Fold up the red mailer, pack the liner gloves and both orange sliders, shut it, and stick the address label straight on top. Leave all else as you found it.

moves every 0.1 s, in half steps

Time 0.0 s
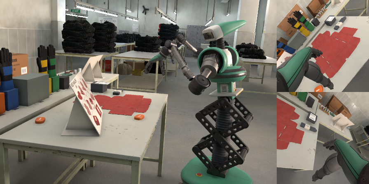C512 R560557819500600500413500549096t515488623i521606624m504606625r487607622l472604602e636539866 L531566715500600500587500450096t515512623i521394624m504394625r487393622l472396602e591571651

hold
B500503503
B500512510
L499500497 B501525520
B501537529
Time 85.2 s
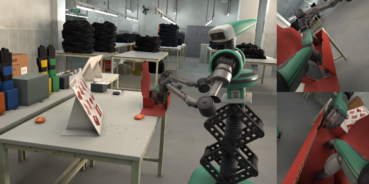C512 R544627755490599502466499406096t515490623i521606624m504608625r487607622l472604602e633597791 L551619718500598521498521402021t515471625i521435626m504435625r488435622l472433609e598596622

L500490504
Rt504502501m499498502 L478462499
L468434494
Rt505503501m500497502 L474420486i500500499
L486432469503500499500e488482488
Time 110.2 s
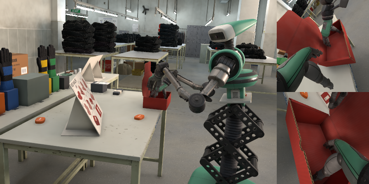C512 R544625758497600507409500458096t515488623i521606624m504606625r487607622l472604602e643604787 L532598710489599503519505402096t515512623i521394624m504394625r487393622l472396602e587594632

R499502502498538499500e503500503 L494494471509480471500
R498506504500534500500 L491494472509480471500
R499520502500520500500 L491494472509480471500e503504503
R502530501 L494494471510480474500e505504504
R503524499 L494494471510480474500
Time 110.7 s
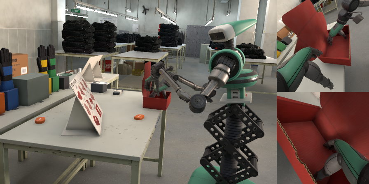C512 R544627758497600506402498480096t515487623i521606624m504606625r487607622l472604602e645605787 L531595702514598513538507408096t515512623i521394624m504394625r487393622l472396602e588595632

L492496470509480471500
L491496472509480471500
L491496472509480471500
Rm501501501 L491496472509480471500
L490496473510482474500
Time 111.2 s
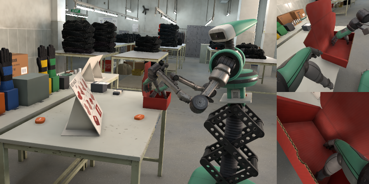C512 R544627758497600507402498480096t514487622i521606624m503606625r487607622l472604602e645605786 L531594694536590526556502417096t515512623i521394624m504394625r487393622l472396602e589595631

Rt502502500 L485498484515482476500
L480498495523480480500
L479500502524480480500
Rt503502501m501501501 L479502502524480482500
Rt503503501 L479502502524480482500
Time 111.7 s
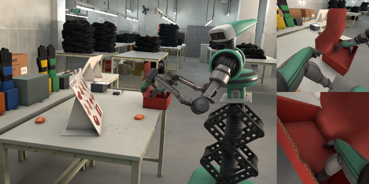C512 R544627758497600507402498480096t514487622i521606624m504606625r487607622l472604602e645605787 L527592693545574550570505429096t515512623i521394624m504394625r487393622l472396602e592598634

Rt503504501 L479502502524480482500
Rt503506501 L479502502524480480500
Rt503506502 L479502502526480481500
Rm501501501 L479502502524480480500
Rt503504501 L481502502524480480500
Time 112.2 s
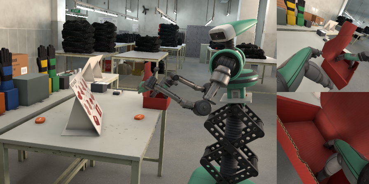C512 R544627758497600507402498480096t515488622i521606624m504607625r487607622l472604602e645605787 L522592694545555571582506443096t515512623i521394624m504394625r487393622l472396602e596603638

L481502502524480482500
L481504502524480482500
Rm501500501 L483504503524480480500
R500522500t503504501 L484504506524480480500
L487504518523482484500
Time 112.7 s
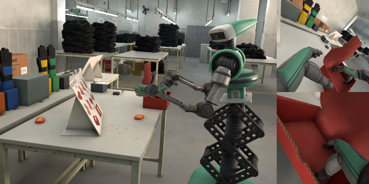C512 R544627758497600507402498480096t515488622i521606624m504607625r487607622l472604602e645605787 L518591695536527589593501462096t515512623i521394624m504394625r487393622l472396602e601607644

L495504535517486488500
R500522500500500496500 L508508563508492493500
L523508579e528514515
L537508552e539512496
Rt503504501 L549506514e550512481
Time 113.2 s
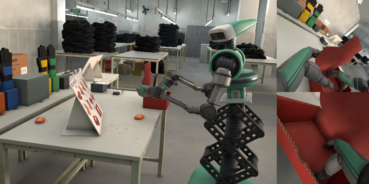C512 R544627758497600507402498480096t515488622i521606624m505607625r487607622l472604602e645605787 L522592709531518593595498469096t515512623i521394624m504394625r487393622l472396602e609611649

Rt503504501 L554508492e556506464
Rm500500501 L554512492e556504464
L554516503e557506482
L551516514e553506494
L542512533m500504501e538502489
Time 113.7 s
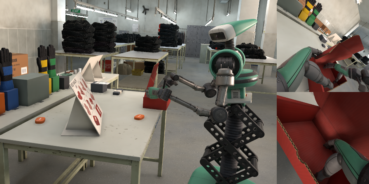C512 R544627758497600507402498480096t515488622i521606624m505606625r487607622l472604602e645605787 L537594709530518594595499469096t515512623i521392623m505390625r488392621l472396602e624613643

Rm499500501 L529504546m499505501e520498485
L512498556i500503501m499506501e497500497
L497492554i500503501m499507501
Rt504504501 L492494536i500501501m500503501
L497498505m500499500
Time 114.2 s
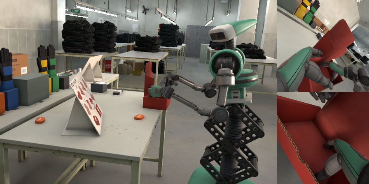C512 R544627758497600507402498480096t515488622i521606624m504606625r487607622l472604602e645605787 L540593720531517593595499469096t515512623i521395624m503396625r488393622l472396602e624613643

L510496459
L518490418500500500500
L503488398i501499500m500499500
L488490402i500498499
Rm500499500 L486494441
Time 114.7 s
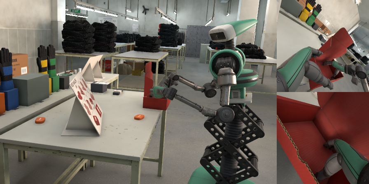C512 R544627758497600507402498480096t515488622i521606624m504607626r487607622l472604602e645605787 L542591701531518594595499469096t515512623i521395625m504394625r488393622l472396602e628610635

L492498479
hold
hold
hold
Rm500499501
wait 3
Rm500499502
hold
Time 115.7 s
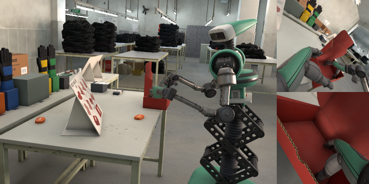C512 R544627758497600507402498480096t515488622i521606624m504607625r487607622l472604602e644605787 L541590698531517593595499469096t515512623i521394624m504394625r488393622l472396602e628610634

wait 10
Rm499499500
hold
hold
hold
hold
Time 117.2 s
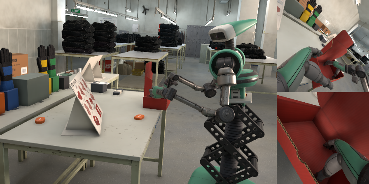C512 R544627758497600507402499480096t515488622i521606624m504607625r487607622l472604602e644605787 L541590698531517593595499469096t515512623i521394624m504394625r488393622l472396602e628610634

R502492501 L509504519487500505500
R502460501 L518506537471502511500
R499420502t501500501m500499501 L526504545466502513500
R504400506498500499500t498497500m501500500e461470522 L528502544466502513500
R507406514492502498500t497497500e468464536 L530502545465502515500
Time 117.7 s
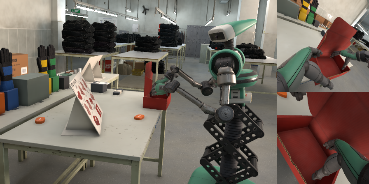C512 R545610759498600506402500480096t517489623i521606624m504606626r487607622l472604602e639602789 L547592708529544585595499468096t515512623i521394624m504394625r488393622l472396602e627608629

R509428524486504498500e484474530 L526504545465504515500
R509454537475508497500 L517504545466506513500
R510474546466510498500t499500500 L506506545467508514500
R512484552462510496500 L500506544468510516500
R513486552462510496500 L498504543468512516500
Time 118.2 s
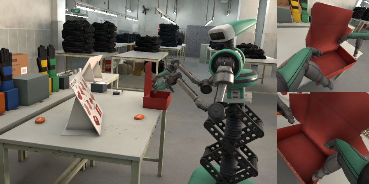C512 R548600769500598479401498488096t515488623i521606624m504606625r487607622l472604602e640599794 L550595719527571565592501461096t515512623i521394624m504394625r488393622l472396602e614605626

R513486552462510496500 L496504542469512514500
R512486552462510496500 L496506542469512514500
R512486550462510496500 L498508543468512516500
R512486550462510496500 L498506543468510516500
R514486551464510497500 L498506543469510514500
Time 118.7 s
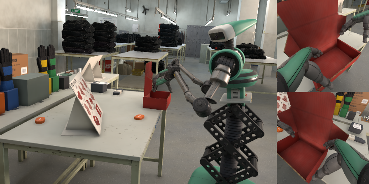C512 R551596781500584446400499498096t515488623i521606624m504606625r487607622l472604602e644601795 L548598729521590539587501451096t515512623i521394624m504394625r488393622l472396602e595600633

R512488550463510499500 L495508540468512516500
R503492546462510500500 L487512527469512519500
R494496541462508500500 L481514518471510520500
R490498537462506500500 L479516512471510520500
R490500537463506503500 L477516511471510520500
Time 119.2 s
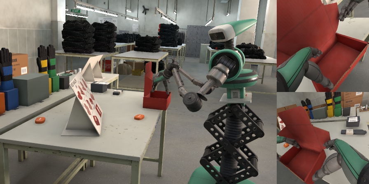C512 R550593792495561421400500506096t515488623i521606624m504606625r487607622l472604602e644601795 L544602734507599510581500442096t515512623i521394624m504394625r488393622l472396602e583595643

R490500537463508503500 L476516513471510520500
R491500538463508503500 L479522512474510519500
R491500538463506503500 L487550509483506512500
R490500537463506503500 L496578505
R488498536462506500500e494490513 L499592502
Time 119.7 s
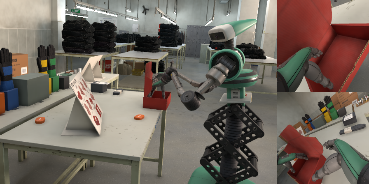C512 R547592801488530405401500512096t515488623i521606624m504606625r487607622l472604602e641600794 L539615736496600494578499438096t515512623i521394624m504394625r488393622l472396602e581594647

R487500529464506501500e494490513 L499590502
R473502505479504502500 L499572502
R462502473493502501500e485496493 L500548500
R464504439e503508488 L501524498
R480508425e526522488
